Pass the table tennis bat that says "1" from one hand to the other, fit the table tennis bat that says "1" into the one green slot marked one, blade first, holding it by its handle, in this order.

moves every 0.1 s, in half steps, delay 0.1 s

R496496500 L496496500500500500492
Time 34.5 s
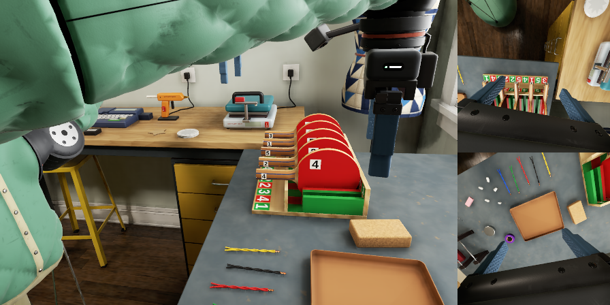C523 R546543341500600500536500593110e438508275 L500543495500600500535500594110e397512566

L504504497
R496498498 L519516494500498502484
L539532491502494504500
L556546487502492504492
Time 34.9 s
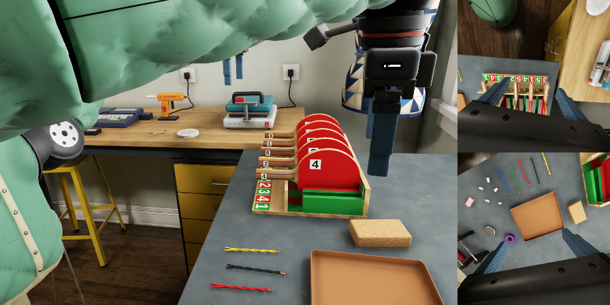C523 R545543341500600500536500593110e438508276 L502545494499600500534501594094e399512565

L566558484502490504500
L568560484502490504500
L569560482502490504492e579478461
L571560482502490504500e577458449
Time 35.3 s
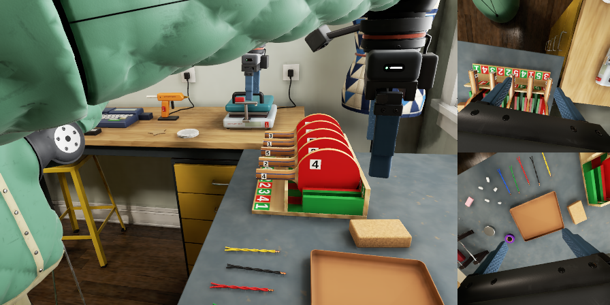C523 R546543341500600500536500593110e438508276 L517558491494600501528500596078e412511561

L571560482502490504492e581462445
L569566482502490504500
L564576486502492504492
R498498502 L548574490502494502500
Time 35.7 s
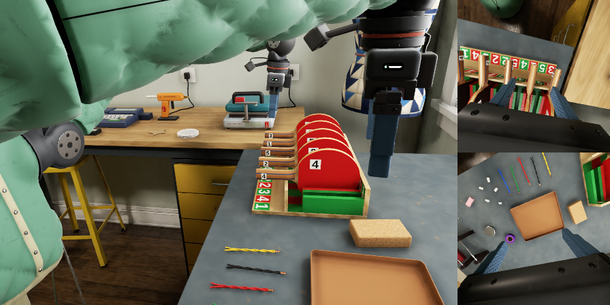C523 R546543341500600500536500593110e438507275 L532572488489599502521500598062e427504552

L529566491500494502492
L511548495
L500528498
L496510498
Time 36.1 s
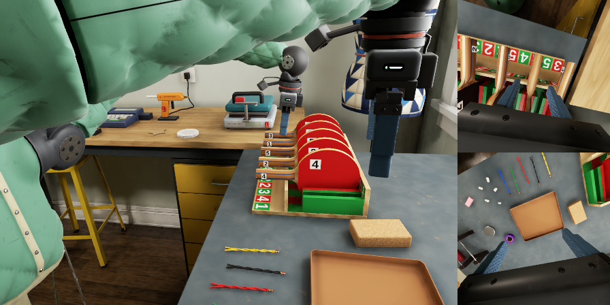C523 R546543341500600500536500593110e438507275 L538586487487599502517500598054e436506548

hold
L498498500
hold
hold
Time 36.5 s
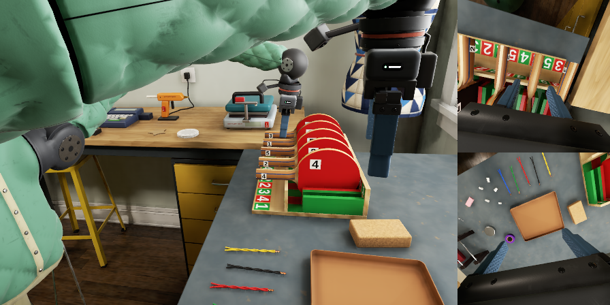C523 R546543341500600500536500593110e438507275 L538587486488599502517500598054e436507548

hold
R496496498 L494492499
L492490499
hold
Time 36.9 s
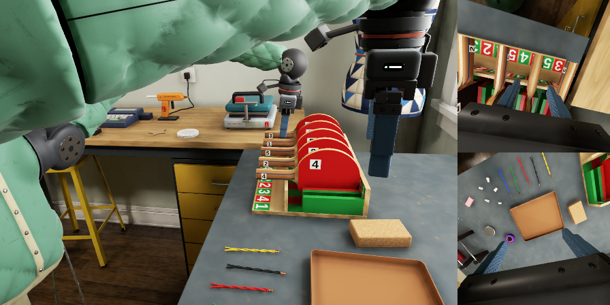C523 R546543341500600500536500593110e438507275 L538587486488599502517500598054e436507548

hold
hold
L496514500500500500495
L494530499500500500489
L492546501
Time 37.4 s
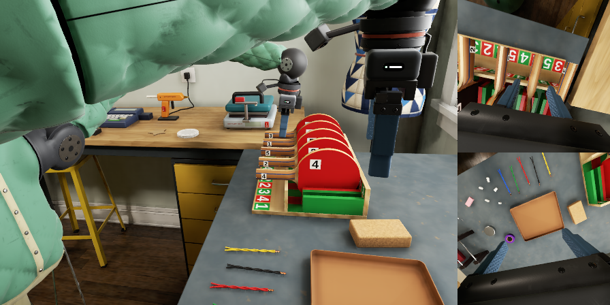C523 R546543341500600500536500593110e438507275 L538587486488599502517500598054e436508548

L490550501500500500487e523514493
L490544501
R496496500 L492528499
L494512499
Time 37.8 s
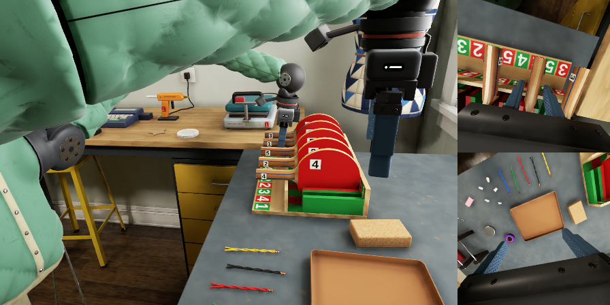C523 R546543341500600500536500593110e438508275 L537597487487599502518500598037e437511549

hold
hold
L498496500500500498463
hold
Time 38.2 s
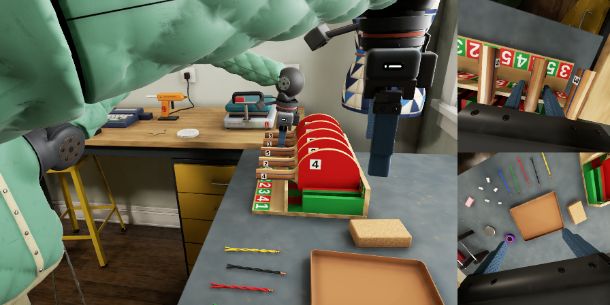C523 R546543341500600500536500593110e438507275 L537600487488599502517500598037e438511549

hold
hold
hold
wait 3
R486496514499500494495 L496476500
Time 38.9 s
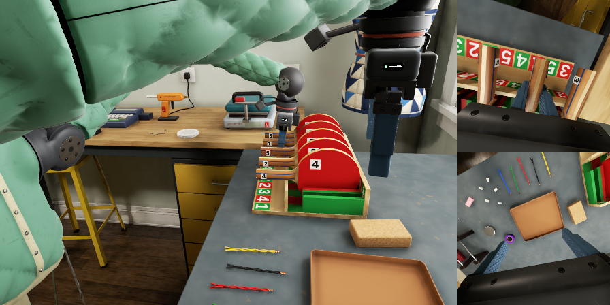C523 R546543341500600500536500593110e438507275 L537600487488599502518500598023e437512550

R476496535497498488490 L494456499
R461494558496496483500 L494430499
R453492573495496477491 L494414499
R447490588493496473500 L496398500
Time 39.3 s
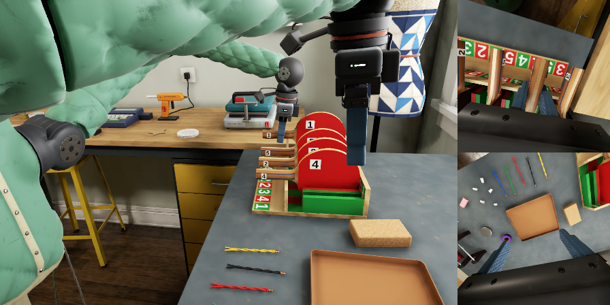C523 R541543350509600497534499594095e436505274 L536591487488599502518500598023e436509550

R444492594493496473496e491466525 L498390500
R442492596493496473500 L500386498
R442492596493494471495 L498388496e502454468
R442492594493494471500 L496392481
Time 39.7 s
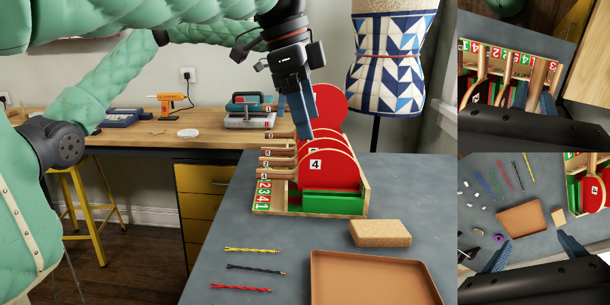C523 R529541370529595492531498595086e431496276 L536569487488599502518501598023e432502548

R442490596493496471495 L492396463
R442490594493496473500 L488424434
R442490594493494473495e496458566 L484456414
R442490596491494471500 L480480397500500500500
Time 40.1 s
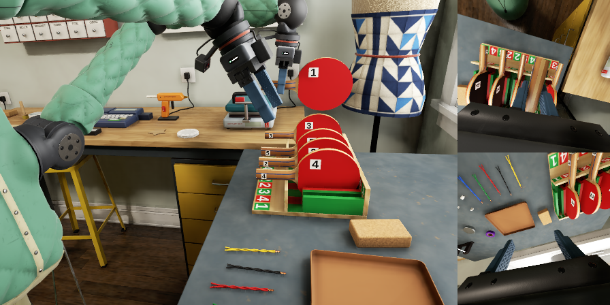C523 R518540390548587489527498596076e428487285 L535551477488599502518500598023e431492541

R442490600491496471495 L479490393
R448490600493496471500 L479498405
R458490602493494473495 L483498419
R469492607493494473500 L487498440
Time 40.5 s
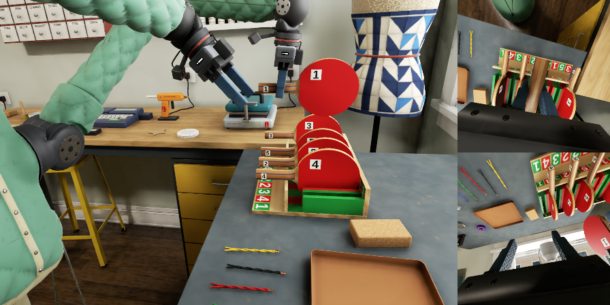C523 R507539411566574486523498597066e425476301 L531550457488599503518499598023e435484531

R480494612493496473496 L491498459
R494494614493496473500e507490626 L494498481e514494484
R507494610493496475495e507498624
R516498599494496479500e511510614 L496494498
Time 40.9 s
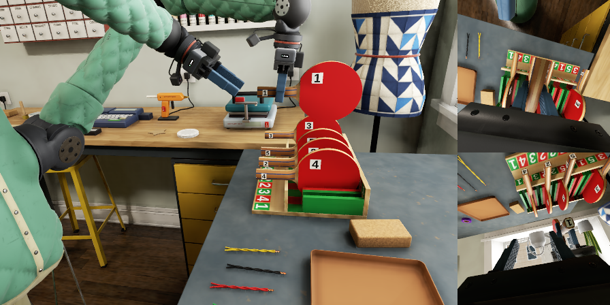C523 R505538435579559484520499598057e425471324 L530550450487599502518500598023e437481526

R519498581496496483500e513520592
R512498548e524530551
R503496512500498496500e535538510
Re542542489
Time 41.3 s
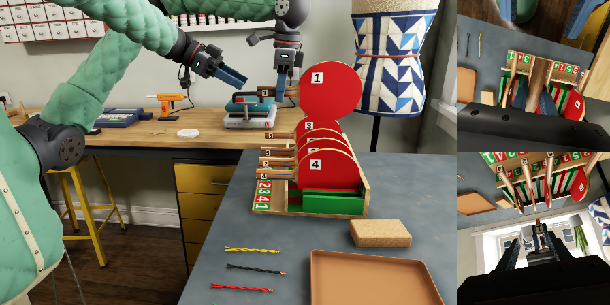C523 R508538450584551484518500598057e426473342 L530550450487599502518500598023e437480525

Re543544491 L497496496500500498500
R499496506500500498495e544548501
R503498523499500494500e538546517 L498496502
R503498525e525532527
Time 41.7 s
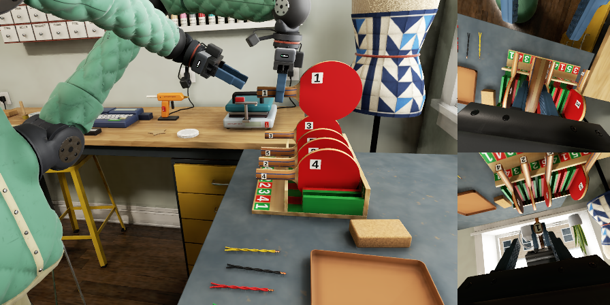C523 R509538450585550485518500598052e433480338 L530550449488599502518500598023e437480526

R500498514
R498494502 L496494498
hold
hold
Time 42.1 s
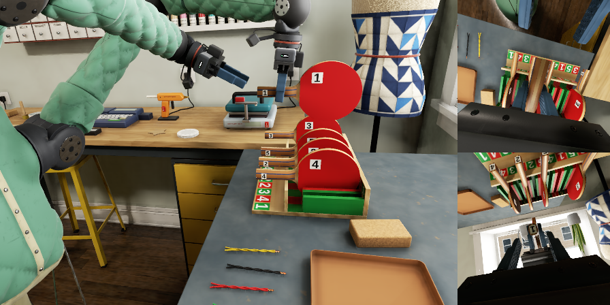C523 R509538453586549484518500598052e435482341 L530550450488599502518500598023e437480526

hold
hold
hold
R496496498
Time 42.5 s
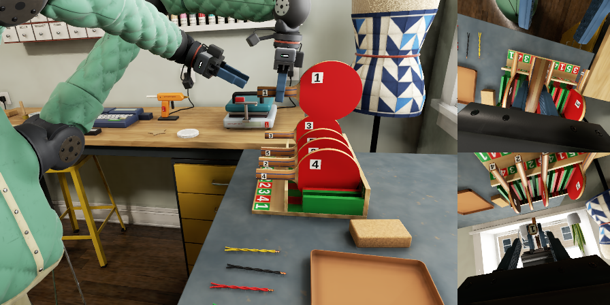C523 R509538453586549485518500598052e435482341 L530550449488599502518500598023e437480526

R495494495
R493492495
hold
hold
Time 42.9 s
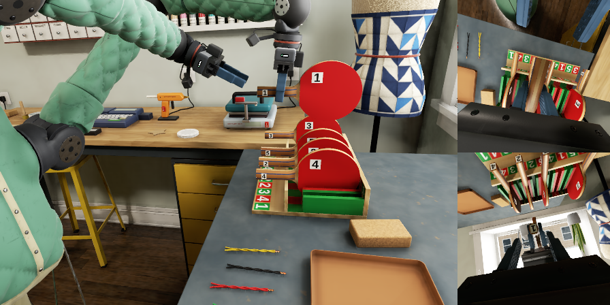C523 R509538453586549485518500598052e435482341 L530550449488599502518500598023e437480526

hold
R508504497500500500496
R523512495500500500493
R537520492
R545524491500498500496
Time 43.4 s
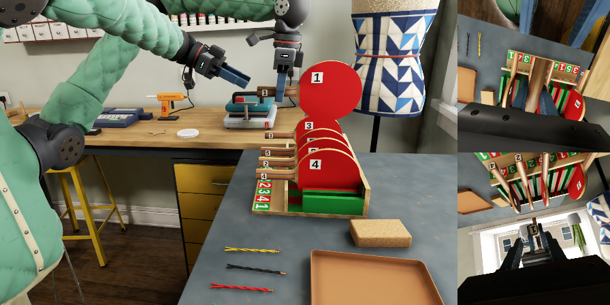C523 R511539452586549484518500598045e436483341 L530550450488599502518500598023e437480526

R548526490
R544524489500500500497
R531516492
R519510494
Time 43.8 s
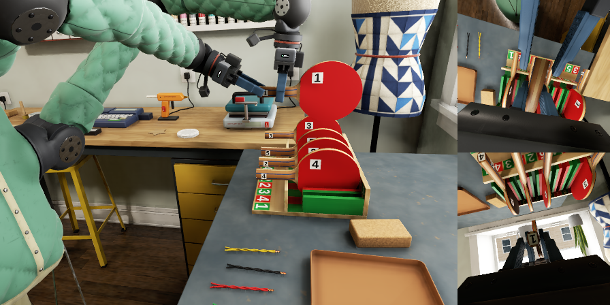C523 R522545451586549485517500598038e439488340 L530550449488599502518500598023e437480526

R506502497
R500498498
hold
R498496498502500500462
hold
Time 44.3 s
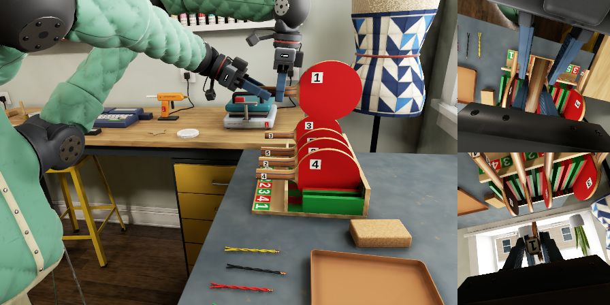C523 R525547450586549485517500598038e440489341 L530550450488599502518500598023e437480526

hold
R496498500
hold
hold
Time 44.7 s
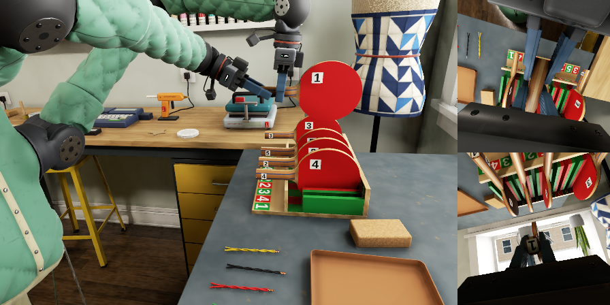C523 R525547450586549485517500598023e441490340 L530550449488599502517500598023e437480526

hold
hold
L496496498500500500531
hold
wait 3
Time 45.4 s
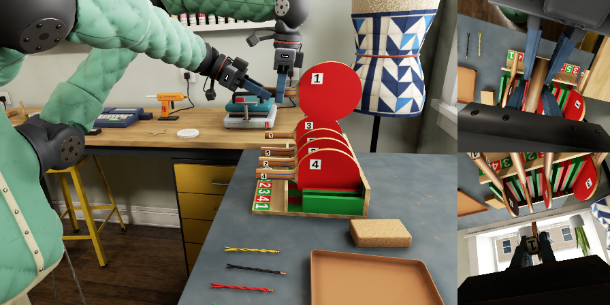C523 R525547450585550485517500598023e441490340 L530550449488599502517500599044e437480526

hold
L498486500
L500466498
L504442500
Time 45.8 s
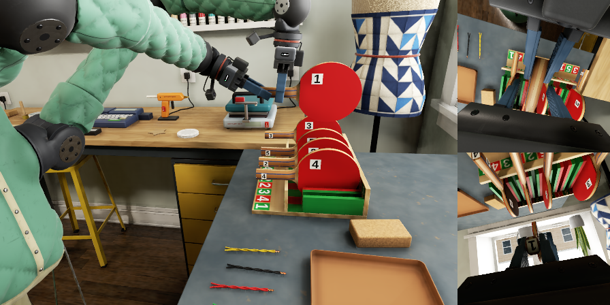C523 R525547450585550485517500598023e441490340 L530549450488599502517500598054e437480526

L505420507
R495494489 L508422531500500500519
R491494473 L514436568
R488496452 L517456593500500500538
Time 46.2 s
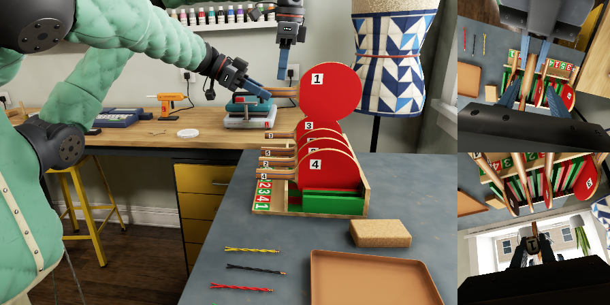C523 R524547449585550485517499598023e441490340 L532534454488599502517500599057e435477524

R484498434498498498500 L514468588
R482500413 L512474570502500498520
R478508399 L506480547
R479530409 L503486527
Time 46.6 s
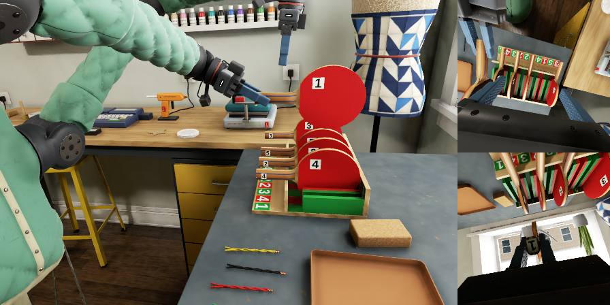C523 R521548434586549486516500599023e439487327 L536528471488599502517500599110e431481531

R484558434500500498500
R490580463 L498498504500500500500
R496590485
R496590498 L498498502
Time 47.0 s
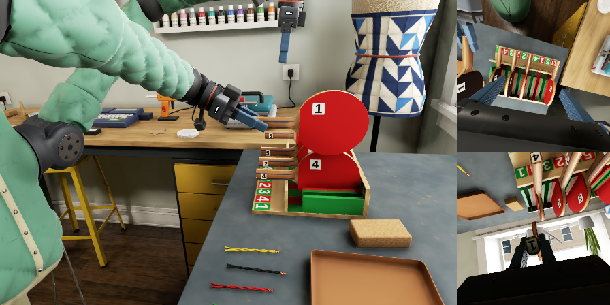C523 R519561422586549486516500599023e440489315 L536528474488599502517500598110e431482533

R496578500
R496558498
R494542497
R494522499
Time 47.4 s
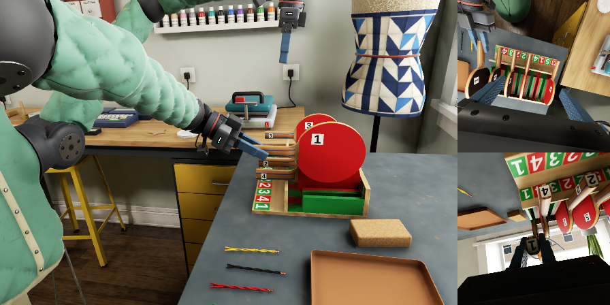C523 R519577422586549486516500599023e445497317 L536528474488599502517500598110e431482533

R496508500
hold
hold
L496496498
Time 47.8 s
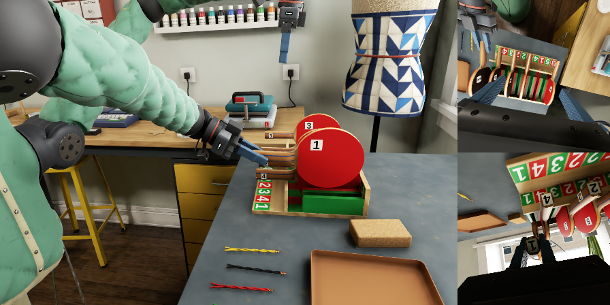C523 R519580422586549486516500599023e446499318 L536528474488599502517500598110e431482533

hold
hold
L497496496
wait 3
R496510498498500496500
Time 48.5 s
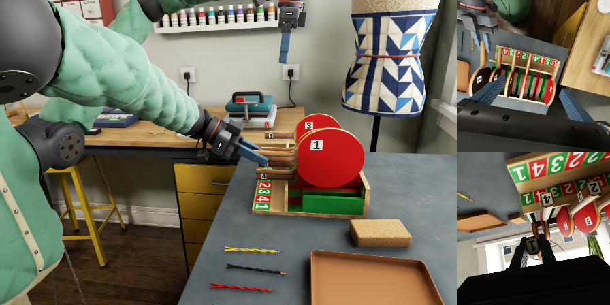C523 R519580422586549486516500599023e446499317 L536528473488599502517500598110e431482532

R497528496499502494500
R497540496
R498542498500500498500
R498542500
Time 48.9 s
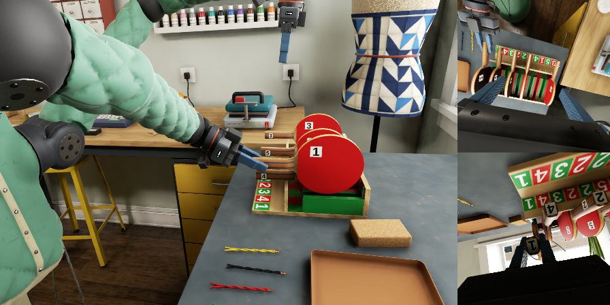C523 R519585421587548485517500599023e448501319 L536528473488599502517500598110e431482532

R496542498
R496538500
R496528498
R498514498
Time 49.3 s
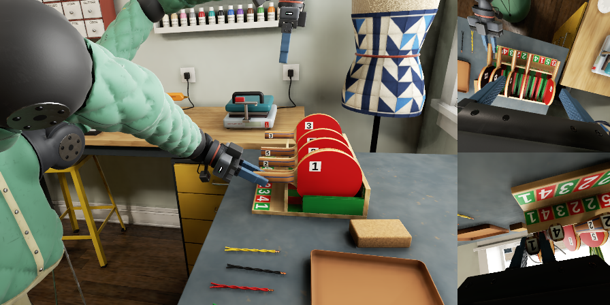C523 R519595421587547486516500599023e451506321 L536528473488599502517500598110e431482532

hold
hold
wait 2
R498498500
hold
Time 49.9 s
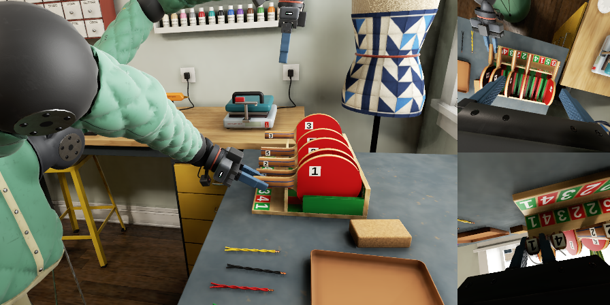C523 R519597421587547486516500599023e451507321 L536528473488599502517500598110e431482532

hold
R498498500500500500510
R498498500500500500505
hold
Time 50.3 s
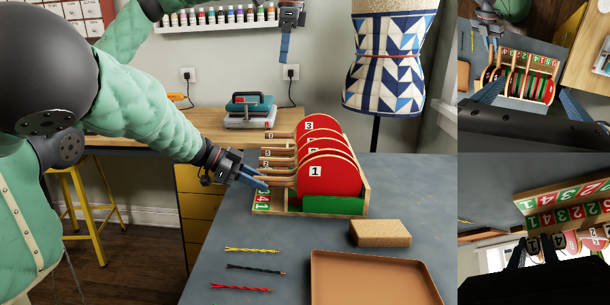C523 R519597421587547486516500599033e451507321 L536528473488599502517500598110e431482532

hold
hold
hold
R494488499
R486474500
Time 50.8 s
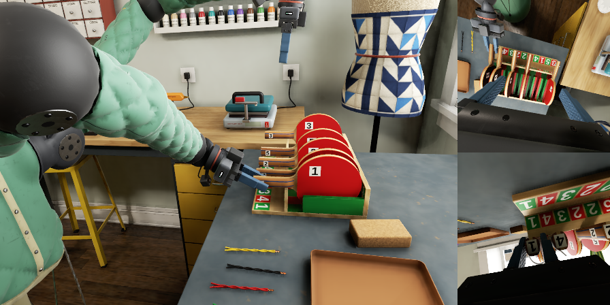C523 R519597421587547486517500599028e451507322 L536528473488599502517500598110e431482532

R478454501
R469432502
R471416503500500500540
R475402503500500500540
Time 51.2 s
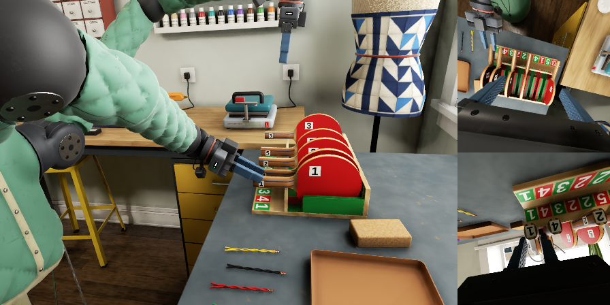C523 R515589422587547486516500599028e448502320 L536528473488599502517500598110e431482532

R482404502500500500540
R486414500500500498540
R490432499500502498534
R492450501
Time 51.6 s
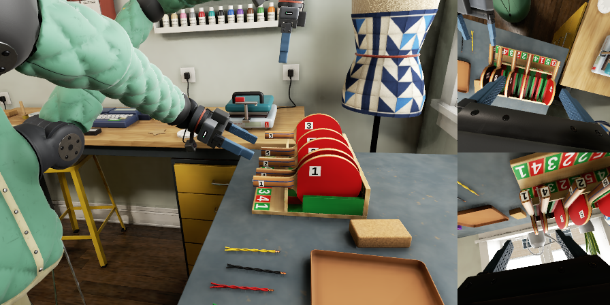C523 R511570423587547486516500599097e442492317 L536528473488599502517500598110e431482532

R494472501500500500500
R496484500
R496494498
hold
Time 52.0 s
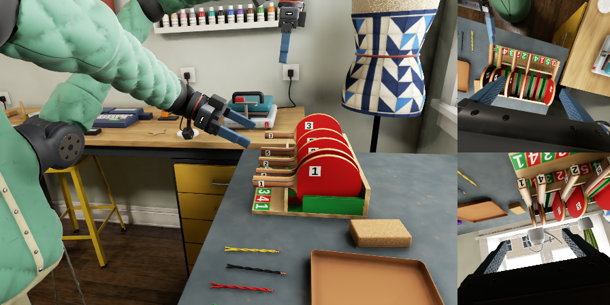C523 R511563423587547485517500599110e440489316 L536528473488599502517500598110e431482532

hold
hold
hold
hold
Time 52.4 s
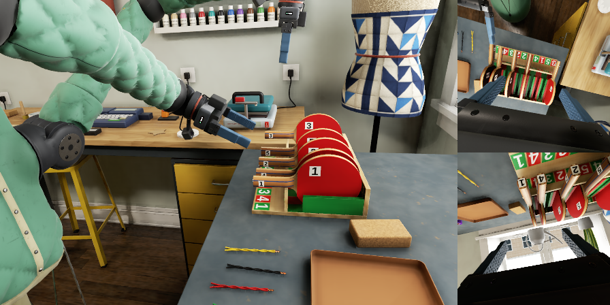C523 R510563423587547485517500599110e440489316 L536528473488599502517500598110e431482532

hold
hold
hold
hold
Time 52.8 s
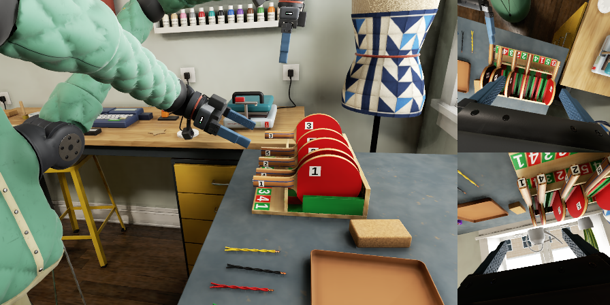C523 R510563423587547485517500599110e440489316 L536528473488599502517500598110e431482532

done
